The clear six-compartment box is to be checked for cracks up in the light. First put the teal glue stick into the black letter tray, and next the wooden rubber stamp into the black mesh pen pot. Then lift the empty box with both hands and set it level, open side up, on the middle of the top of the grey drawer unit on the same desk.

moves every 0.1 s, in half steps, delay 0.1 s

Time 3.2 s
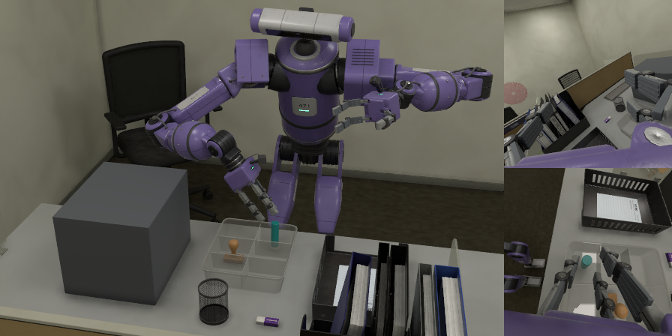C527 R515755685557579480466500406036e426722761 L575677666434507425427517566128e686680758

R509536497
R517552494
R520562491
R519562494
R515552495
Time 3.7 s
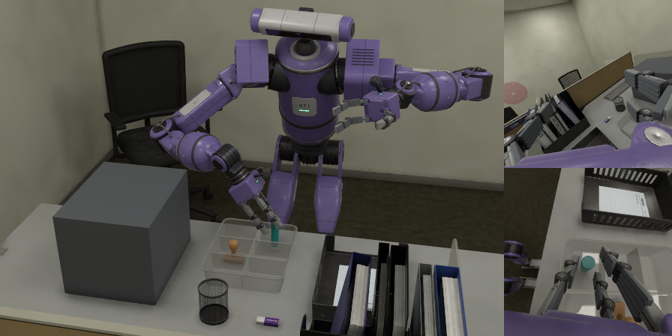C527 R520771683557579480467500406036e431730761 L575677666434507425427517566128e686680758

R511538496
R508526497
R504512499
hold
R500500500
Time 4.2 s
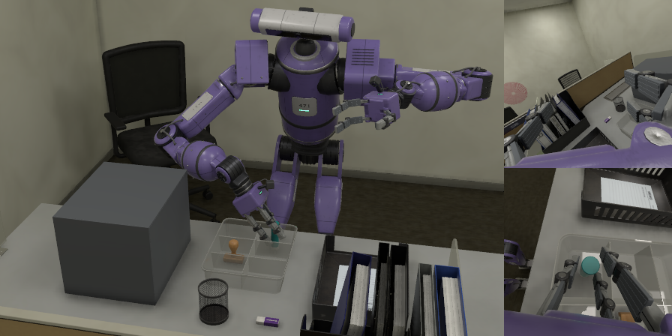C527 R521776683557579480466500406036e433733761 L575677666434507425427517566128e686680758

R500500500500500500464
hold
hold
hold
hold
hold
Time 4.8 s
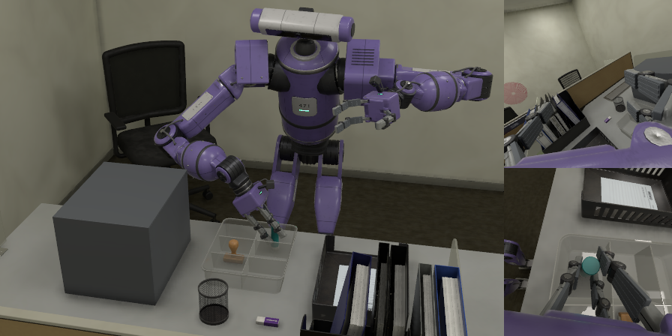C527 R521776683557579480466500406023e433733761 L575677666434507425427517566128e686680758

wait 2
R500484500
R500462500
R503438497
R512424492
R532426476500502500500
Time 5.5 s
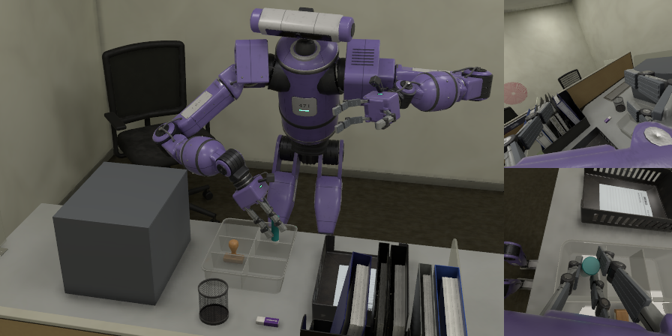C527 R522766682557579479466500406023e432728757 L575677666434507425427517566128e686680758

R553436463500504500500
R569450453500504500500
R575462449498504501500
R579474447
R579482446497504499500
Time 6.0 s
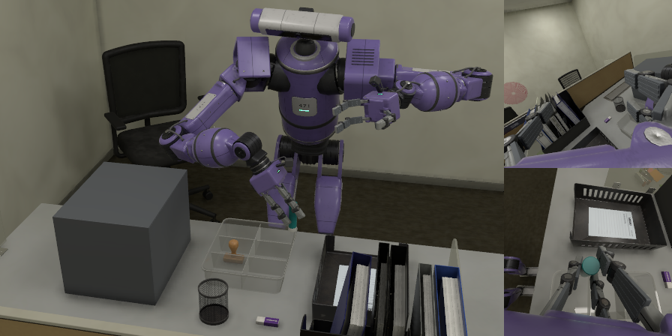C527 R539751671556580477463499407023e446726736 L575677666434507425427517566128e686680758

R580490445e574504439
R580494443498504501500e578500444
R580502443
R577506442497504499500
R575516442
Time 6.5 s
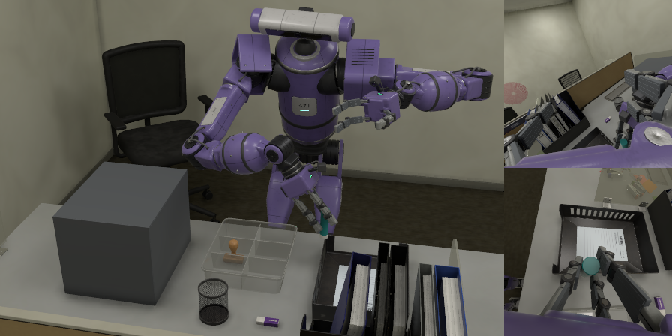C527 R561749655555580476461499408023e467725721 L575677666434507425427517566128e686680758

R575522441498504501500
R571532442498504501500
R565542444496506499500
R548554450
R533562459498504501500
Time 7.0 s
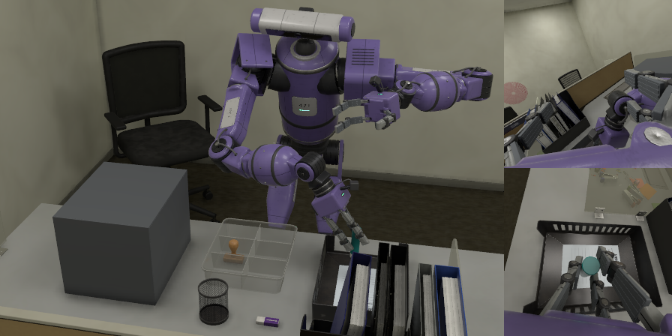C527 R582760638555580473458498409023e489723713 L575677666434507425427517566128e686680758

R512556475498504501500
R500540487
R494522496
hold
hold
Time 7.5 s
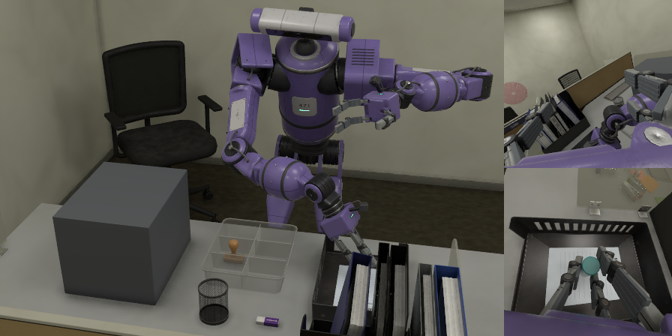C527 R584769635554579472457498410023e493725714 L575677666434507425427517566128e686680758

hold
R500512500
R498522501
R500526500
R500524500
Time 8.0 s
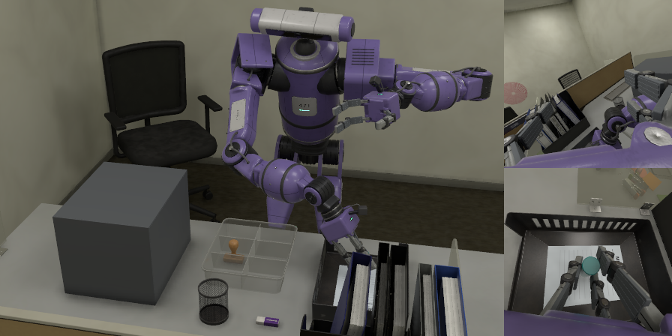C527 R584773634554579472457498410023e494726714 L575677666434507425427517566128e686680758

R500520500
R500514500
R500506500
hold
hold
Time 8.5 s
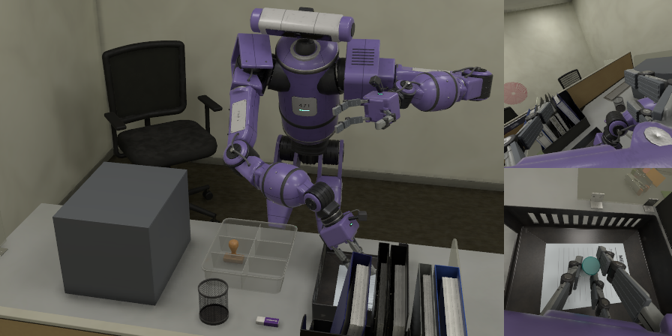C527 R584776635554579472457498410023e494727715 L575677666434507425427517566128e686680758

R500500500500500500519
hold
hold
hold
hold
hold
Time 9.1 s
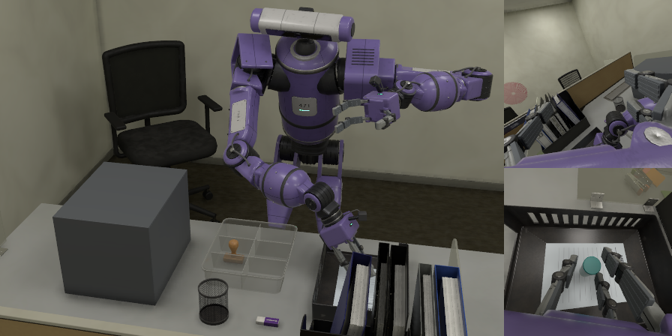C527 R584776635554579472457498410042e494727715 L575677666434507425427517566128e686680758

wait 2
R491484503
R480464509
R468442517e456496502
R457430523500502500500e447494506
R445434525499514498500
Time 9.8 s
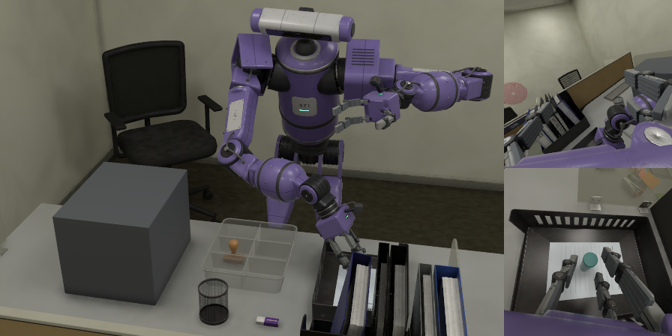C527 R577764638554579471456497410042e485726716 L575677666434507425427517566128e686680758

R433448525499526498500
R417468529499532498500
R407478530501532497500
R402488534504532499500
R399492532502532499500
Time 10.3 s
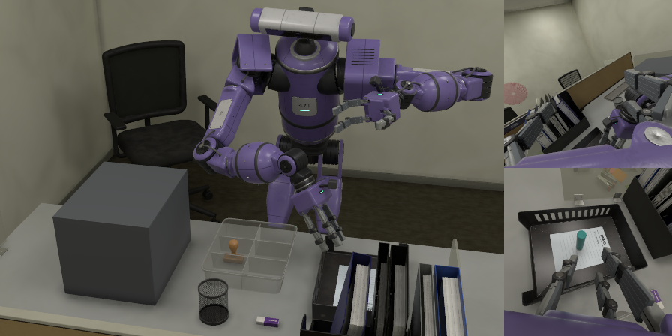C527 R557755645546578458434498425042e464729725 L575677666434507425427517566128e686680758

R400498534503532501500
R400500534504532501500
R400500534504532501500e447512554
R400504534504532501500
R400506534504534501500
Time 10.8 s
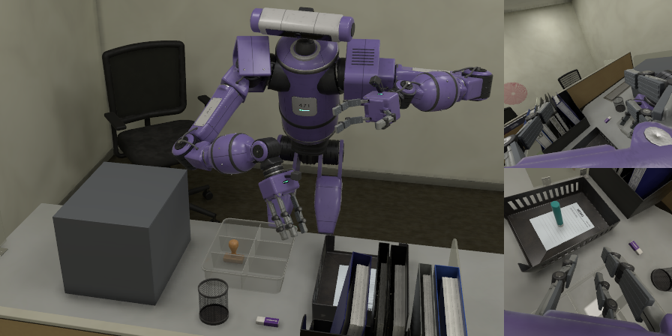C527 R526754656530579447413499451042e447732740 L575677666434507425427517566128e686680758

R398506537507534502500
R398506537507534502500
R400508536505536502500
R405510537505536502500
R415510536506532500500
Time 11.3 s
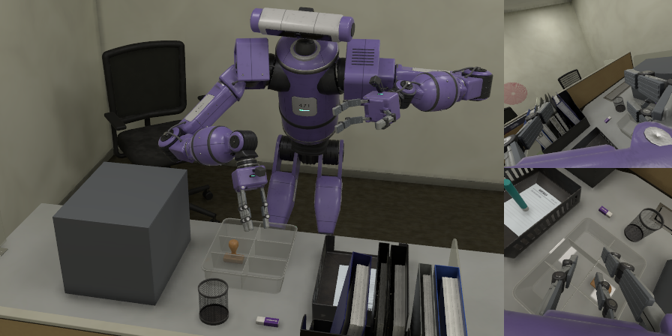C527 R499755666511582444402500482042e435732756 L575677666434507425427517566128e686680758

R435506526504524501500
R457506517503518501500
R479504507503510501500
hold
hold
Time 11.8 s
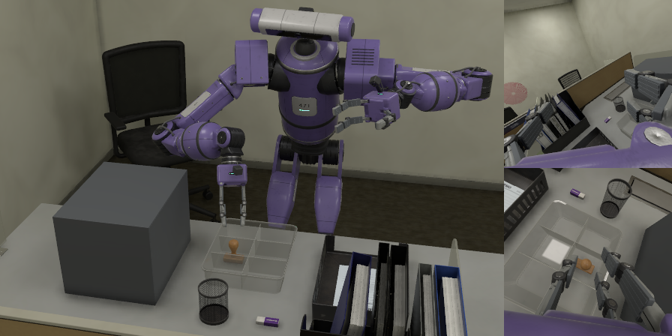C527 R488756670503583445400500495042e431731762 L575677666434507425427517566128e686680758

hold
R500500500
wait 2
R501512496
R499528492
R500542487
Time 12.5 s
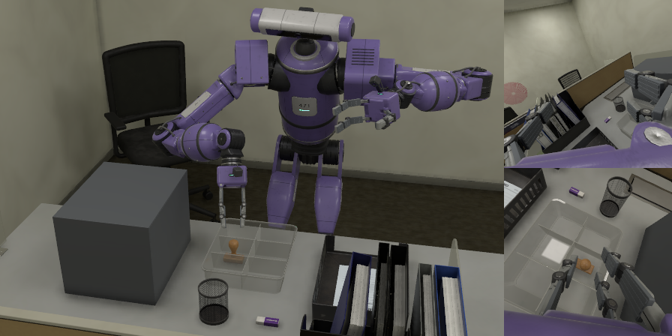C527 R488759669503584445400500495042e432732762 L575677666434507425427517566128e686680758

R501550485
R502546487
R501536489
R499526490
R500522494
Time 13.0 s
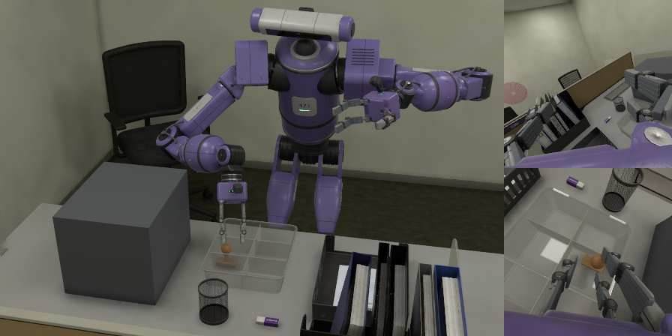C527 R489770665503584445400500495042e435736763 L575677666434507425427517566128e686680758

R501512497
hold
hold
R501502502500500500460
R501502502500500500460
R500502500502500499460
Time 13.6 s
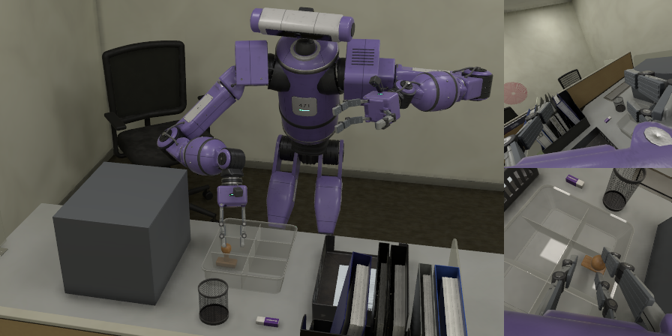C527 R489772665502583445400500495041e435737764 L575677666434507425427517566128e686680758

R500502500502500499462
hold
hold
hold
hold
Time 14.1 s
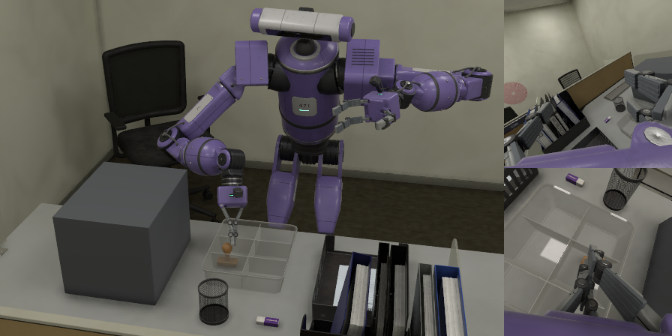C527 R489772665503584445400500496000e435737763 L575677666434507425427517566128e686680758

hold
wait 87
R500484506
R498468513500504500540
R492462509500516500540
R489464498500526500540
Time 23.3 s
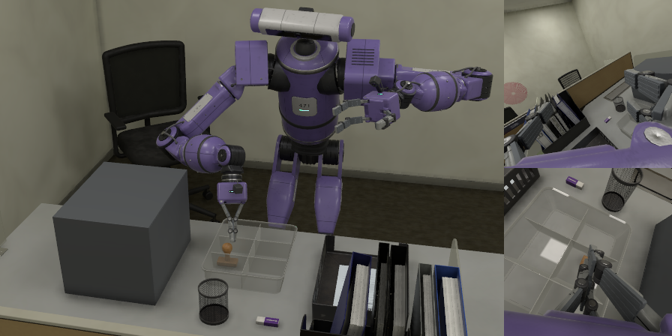C527 R488767667501584445400500498000e435736763 L575677666434507425427517566128e686680758

R488468489500530500540
R487472487502530499540
R489480491503524501539e510494469
R494486494501516502500e502486476
R497494497500508500500e498490488
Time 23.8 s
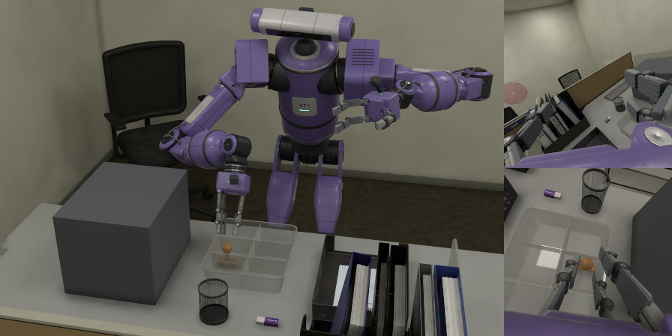C527 R485760664487584447403500524042e438735755 L575677666434507425427517566128e686680758

hold
hold
hold
hold
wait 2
R498518494
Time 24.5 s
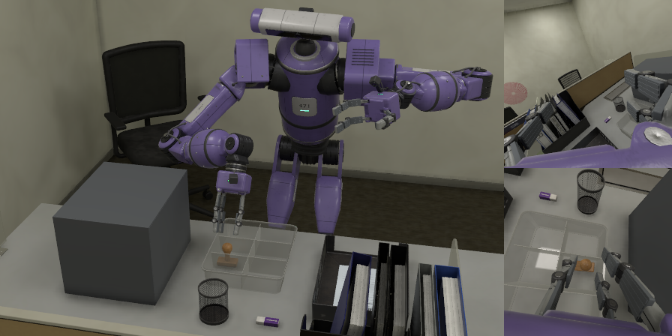C527 R485759664487584447403500525042e438734755 L575677666434507425427517566128e686680758

R496534489
R495544487
R495546487
R496538489
R499526492
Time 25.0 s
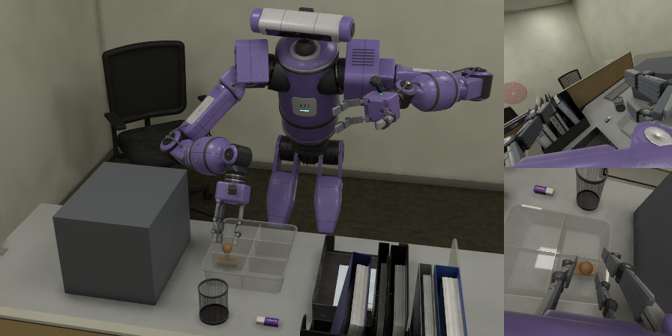C527 R484769661486584448403500525043e439737756 L575677666434507425427517566128e686680758

R501514496
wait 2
R500500500500500500460
R500500500500500500460
R500500500500500500460
hold
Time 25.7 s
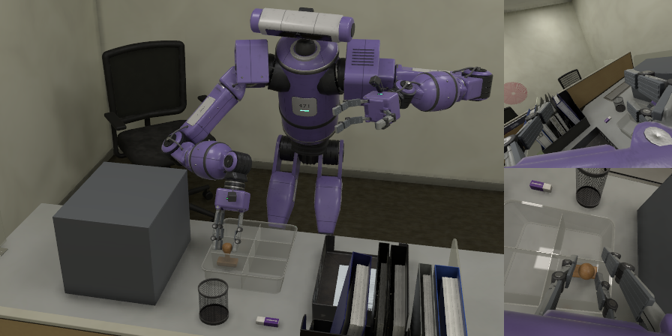C527 R484772660487584447403500525040e440738757 L575677666434507425427517566128e686680758

R500500500500500500460
hold
hold
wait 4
R500482500
R500460500
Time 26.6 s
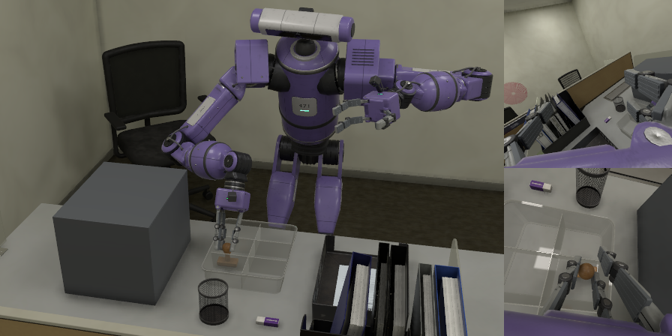C527 R484772660487584448403500525028e440738756 L575677666434507425427517566128e686680758

R499434496
R499416490501498502500
R499410473499490509500
R499414454499480515500
R498426433498476518500
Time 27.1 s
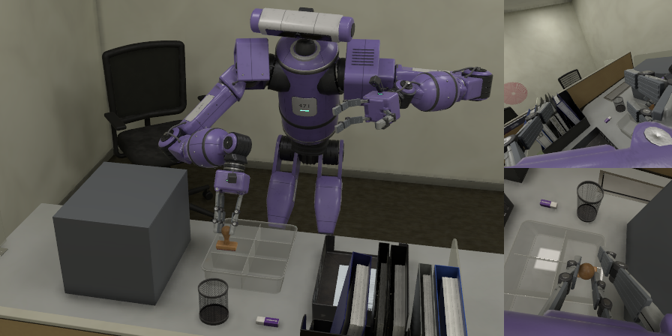C527 R484751656486583446402496520028e438727746 L575677667434507425427517566128e686680758

R497440418498476518500
R498456408497476516500
R499468403497476516500
R498480401495478516500
R499490399495476516500
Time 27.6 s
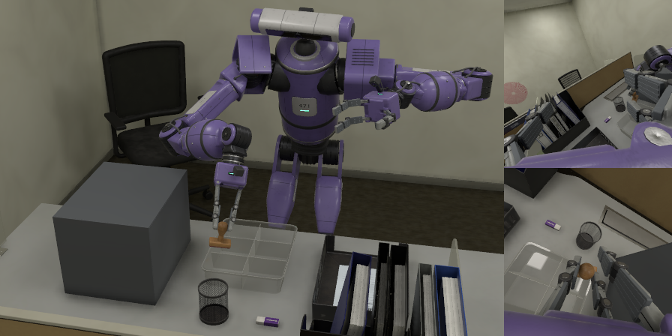C527 R483738632485580442402480497028e444715730 L575677666434507425427517566128e686680758

R499502399495474516500
R500510403496474518500
R503518423496474518500
R504524444496474518500
R504526469494480515500
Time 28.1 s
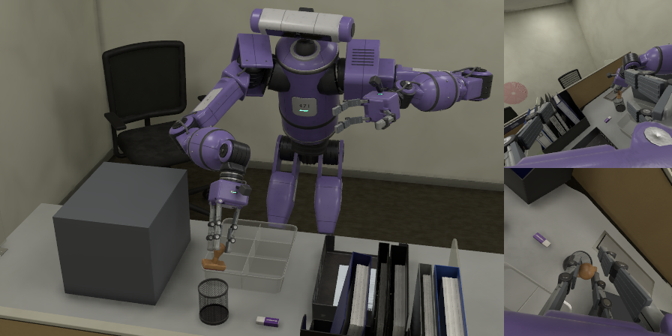C527 R483741605487576436412462473028e454709719 L575677666434507425427517566128e686680758

R505522490496488508500
hold
R501506502
R500502500
hold
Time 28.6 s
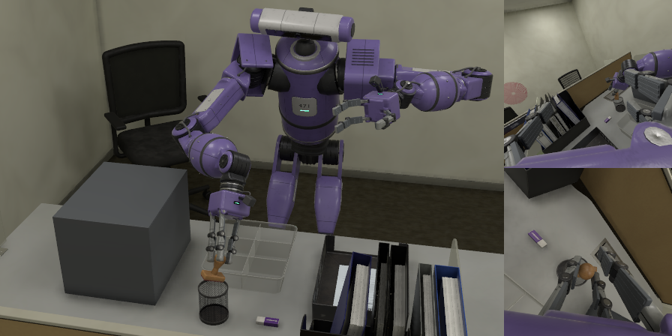C527 R484744604488574434415458469028e454710720 L575677666434507425427517566128e686680758

hold
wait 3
R501514502
R501526502501498502500
R500530500
R500528500
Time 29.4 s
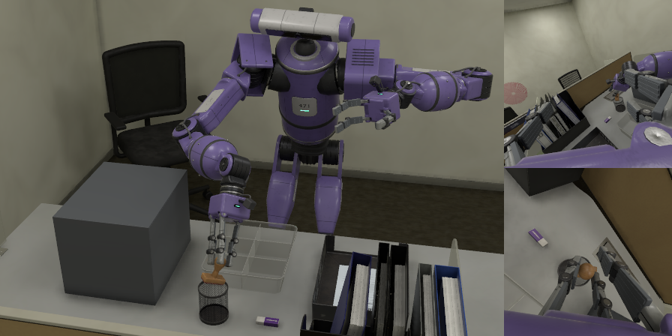C527 R484747604488574434415458468028e455712720 L575677666434507425427517566128e686680758

R501528502
R501526502
R500524500
R500522500
R500512500
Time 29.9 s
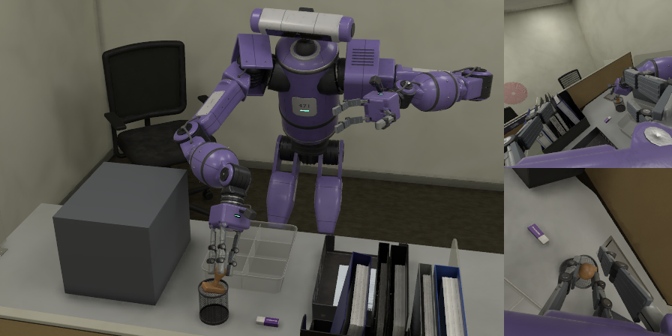C527 R484755604488574434415458468028e455715721 L575677666434507425427517566128e686680758

hold
hold
R496502499502500493500
R492502496506500487500
R487504494510500480500
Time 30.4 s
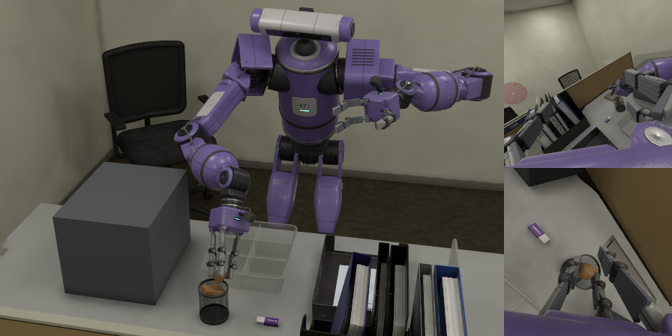C527 R484756604490576435414461468028e455715721 L575677666434507425427517566128e686680758

R485506493512500473500
R482508491514500468500
R482510489514500468500
R482512491512500473500
R485514494510500480500
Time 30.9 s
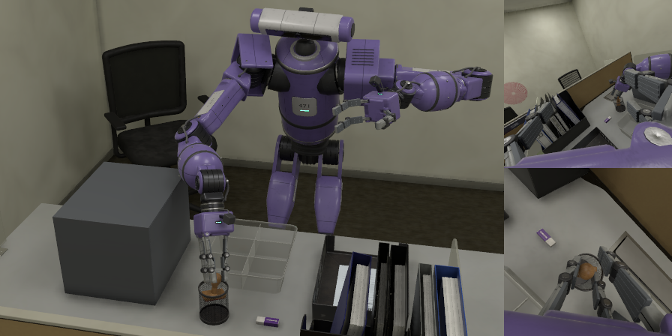C527 R479759602512583445407490464028e458712718 L575677666434507425427517566128e686680758

R492514496506500487500
R497516499502500495500
R498512501
hold
hold
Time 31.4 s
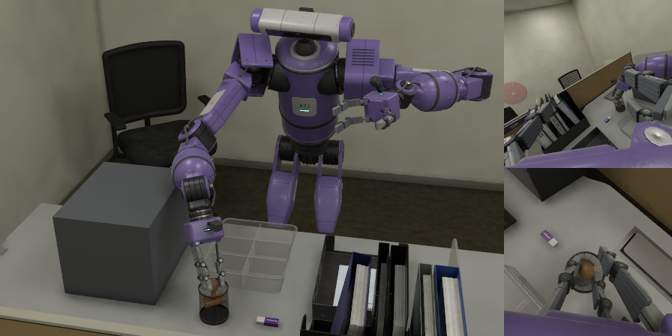C527 R478762601520584449407500464028e460711717 L575677666434507425427517566128e686680758

hold
R500500500502500499514
R500500500502500499507
hold
hold
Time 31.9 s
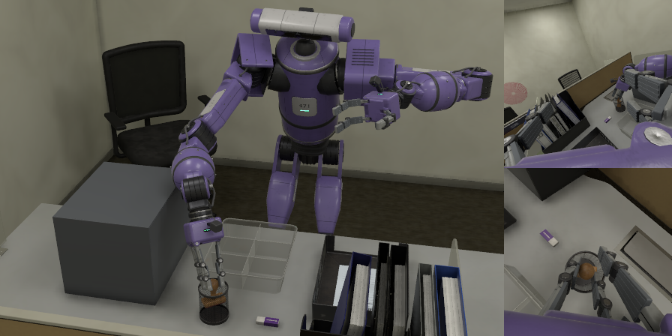C527 R478762601520584449407500464033e460711717 L575677666434507425427517566128e686680758

hold
hold
hold
hold
hold
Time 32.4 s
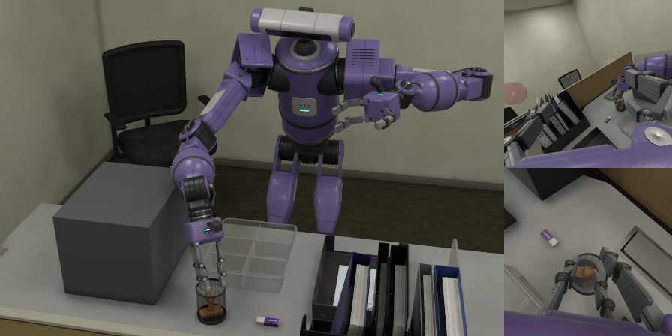C527 R478762601520584449407500464035e460711717 L575677666434507425427517566128e686680758

hold
R499494498 L500494500
R499476498498500501500e498472501 L501480502e501466504
R499456498e499444503 L501462502498500501500e500440506
R499438496497500499500e503428501 L501448504e500428506
R500444500e504430501 L501446504e500426506
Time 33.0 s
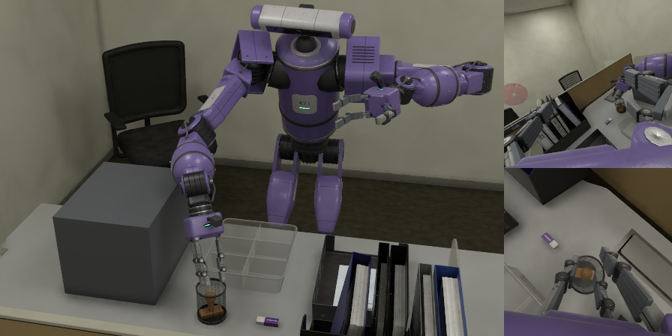C527 R477754601519583448407499464035e460701717 L575670667434506425427517566128e687669759

R500450500500500500500e509436501 L501452502500500500500e499436504
R500460500e518442502 L500460500e499444503
R500464500500500500500e523442500 L500462500e499444503
R500464500e530440500 L500464500e499442503
R501468502e540438499 L500466500e497438503
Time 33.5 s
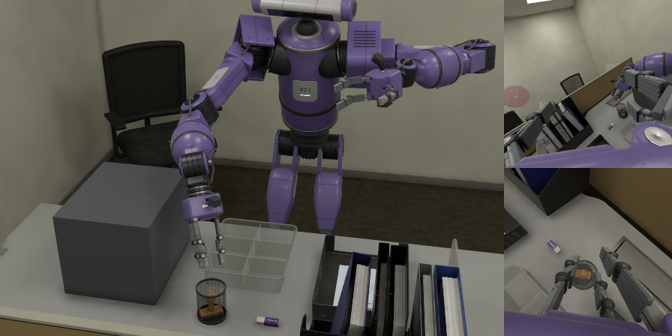C527 R477740600520583448407499464035e465683717 L575656667434505425427518566128e686653760

R501480502e567432492 L499474498e496436499
R501490502e615422478 L501492496502500499500e495444498
R501502504503500501500e592450479 L500508494504500499500
hold
L497504499
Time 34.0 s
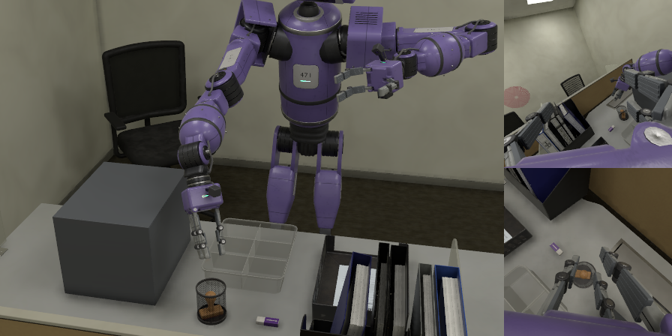C527 R478738601520583449407500464035e483670714 L575654666434507425427517566128e685642759

hold
hold
R501508504501498502503e489510506 L506516498502498499460
R498518507499496504500e470522512 L509536495503498501460
R491526516500494506500e434538529 L510560492504496501460
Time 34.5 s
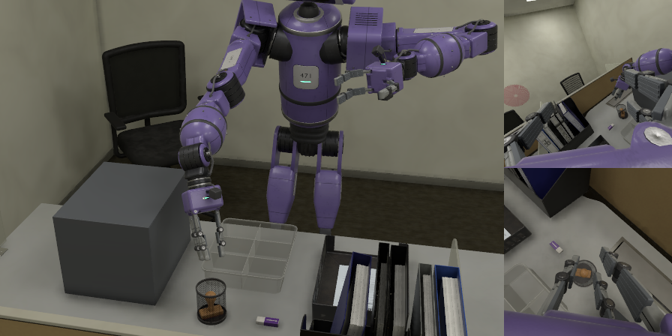C527 R478739602519584449407499463035e480672715 L576657666435508425426516566128e686644759

R488524527500492506500e412540541 L510578492509494501500
R484516546500496506500e399534551 L507586496511492501460
R485496554499502504500e396518559 L501586497511492501460
R483486561501506502500 L494590502511492501460
R483488567502510499500 L486598503515490499460
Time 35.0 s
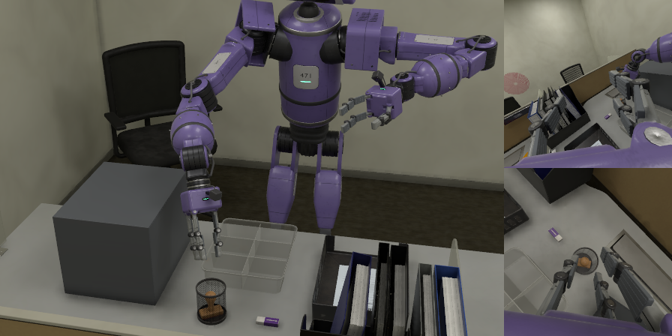C527 R473742614514585449408492462038e454679729 L577682665440514421422509561076e685660756

R484484569503514497500 L479598505516490499462e483574474
R486488570502518495500 L472596510516490499500e477584476
R490494569502520495500 L467596514518488498500
R494498570502520495500 L461592516518488498500
R496504569502520495500 L455590517520490497500
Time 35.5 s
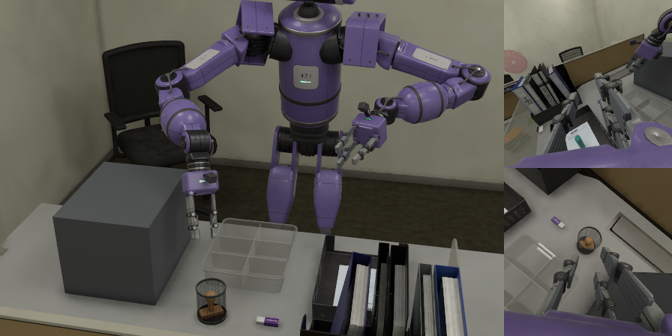C527 R470740634507585448402495478038e436678744 L568709667449527418415501553038e678684749

R496512569502522495500 L452588521523490499500
R497518566500522494500 L450586521523488499500
R501524565500522494500 L448584522524486496500
R503530564502522495500 L446582523526486495500
R506532561502520495500 L445582525527486497500e423578486
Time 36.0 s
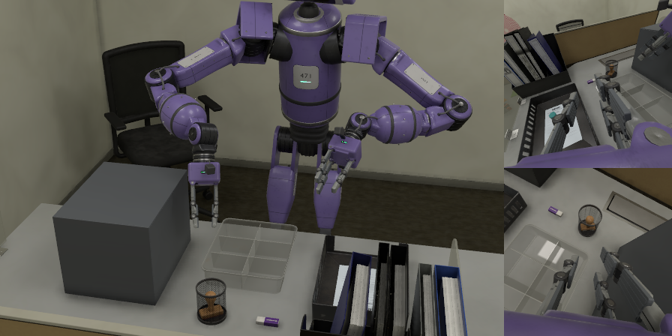C527 R470745651501585447400500497038e428681757 L556731672458544420410493543038e661707742

R506536559502520493500 L445582525528486497500e420572489
R507538557500520494500 L448580526530486496500
R507538551501518496500 L455572524530486496500
R508534542501514497500 L463564521530486496500
R507526532501510497500 L472548516525488498500
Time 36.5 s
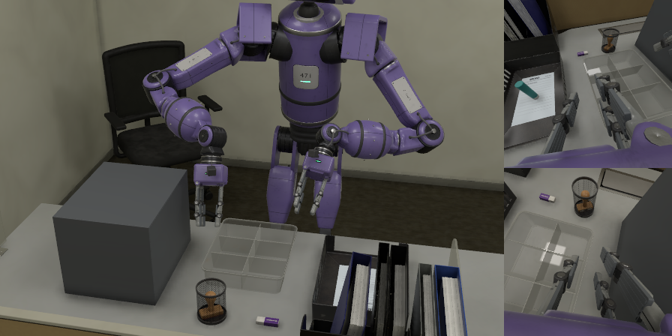C527 R472755667495585448402505517038e425687766 L541754680472568432404486526038e640722739

R505520521501508497500 L485532512518492498500
R504510511 L494516506510496499500
hold
hold
L500500500
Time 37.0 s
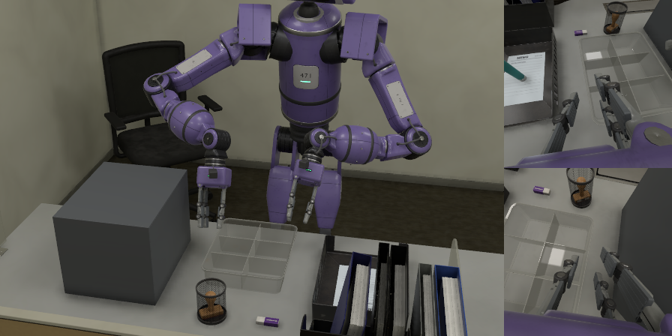C527 R472758670494586449402506520038e425689768 L539759681475574437403485521038e636724738

hold
hold
R500500500
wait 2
R501514497 L497514497
R502532493 L495530491500498500500
R501550491 L492548488
R501558489e516526492 L489556487
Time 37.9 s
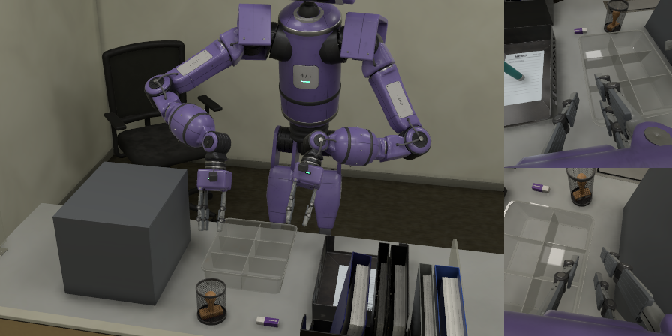C527 R473763669494586449402506520038e428693767 L538763680475574437403485520038e634726739

R503556490 L490556489
R501546491 L490546491
R500534494 L492534494
R501524497 L497524497
R501512497 L499512498
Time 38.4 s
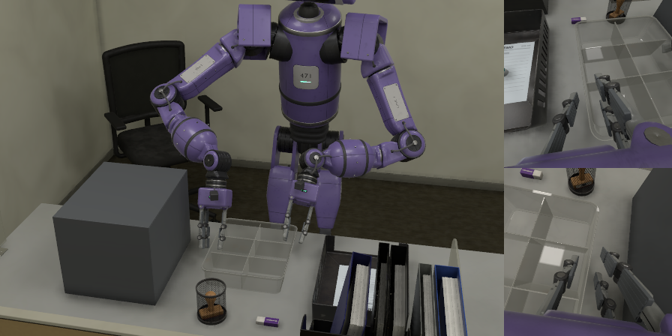C527 R473776667495586449402506520038e432699765 L535777677476574437403485520038e631728740

L500504500
hold
R500500500500500500462 L498500501500500500462
hold
hold
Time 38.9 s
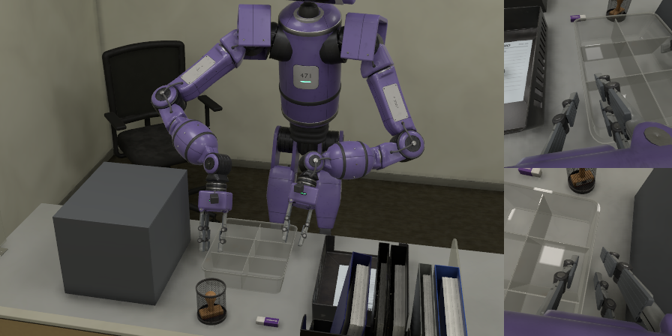C527 R473777667494586449402506520037e432699765 L535777677476574437403485520038e631728740

hold
hold
hold
hold
R501500502
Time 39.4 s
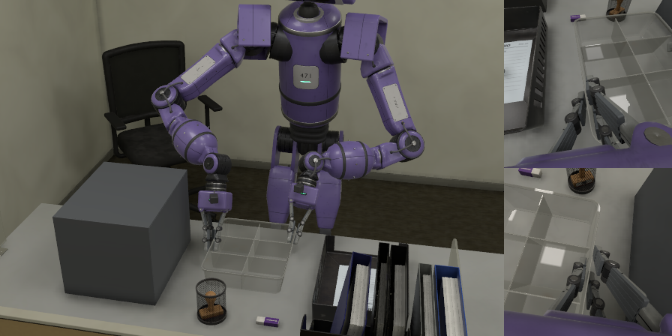C527 R473777667495586449402507521008e432699766 L535777677476574437403485520007e631728740

hold
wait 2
R500484500 L499484498e498500501
R500466500 L499464498e501496496
R500442500 L499440498e502490487
R501428502 L500424500
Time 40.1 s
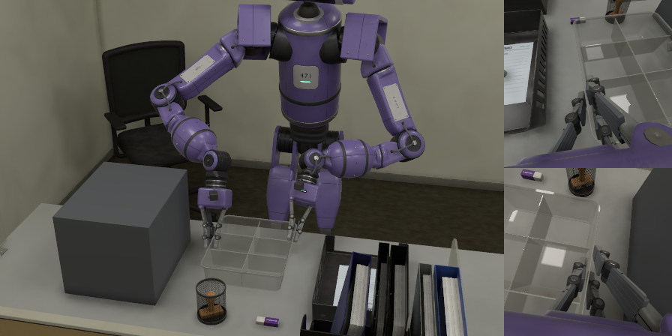C527 R473772667495586449402507521008e430695766 L535772677475574437403485521007e631727739

R500408500 L499406498
R500400500e478446493 L499396498
R499398498e480442490 L499392498
R497396499 L497392497
R489396499 L489394498
